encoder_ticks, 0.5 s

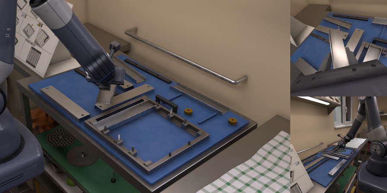R joints 25 25 120 82 46 46, 456 -9 114, 58 52 -63, 67 -74 0, 43. Torso joints 522. Base. Camera -200 -845 694, 60 61 -51, 73 -68 5
2334,2337,3416,2980,2576,2567,43,522,0,0,2048

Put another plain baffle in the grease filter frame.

2447,2328,3469,3254,2428,2496,32,522,0,0,2048
